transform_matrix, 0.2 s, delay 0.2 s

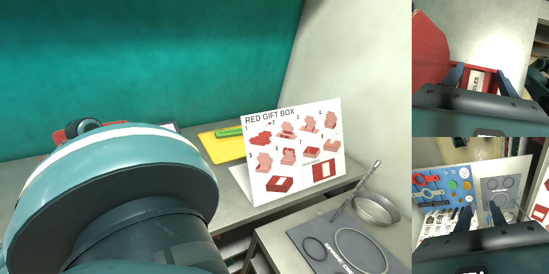R 399 -38 254, 9 0 -100, 0 100 0, 40. L 63 498 110, 45 -3 -89, -13 -99 -3, 72. Base. Head 63 35. Camera 69 78 518, 37 73 -58, 89 -45 0
right matrix: -0.996 -0.002 0.092 0.399 -0.003 1.000 -0.003 -0.038 -0.092 -0.003 -0.996 0.254; gripper: 0.040
left matrix: 0.883 -0.131 0.450 0.063 -0.132 -0.991 -0.030 0.498 0.450 -0.033 -0.893 0.110; gripper: 0.072
base: 0.000 0.000 0.000
head: 1.100 0.619

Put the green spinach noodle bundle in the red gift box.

right matrix: -0.996 -0.002 0.091 0.399 -0.003 1.000 -0.002 -0.038 -0.091 -0.003 -0.996 0.254
left matrix: 0.861 -0.129 0.492 0.168 -0.147 -0.989 -0.001 0.488 0.487 -0.072 -0.871 0.123
